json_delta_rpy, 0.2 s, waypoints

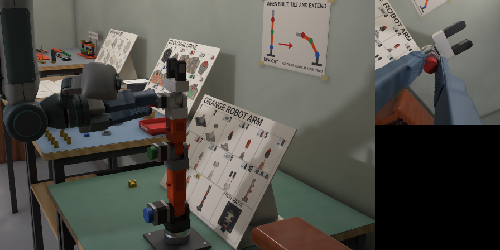R 492 -366 349, 100 -5 6, -8 -71 70, 20. Base. Camera 123 -1259 567, 44 86 -27, 89 -45 0

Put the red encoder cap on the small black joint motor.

{"arm": {"position": {"x": 11.6, "y": 0.2, "z": -0.3}, "rotation": {"roll": -0.5, "pitch": 0.8, "yaw": -0.2}, "grip": 0.00}, "base": {"forward": 0.1, "left": -0.1, "turn_left": 0.0}}
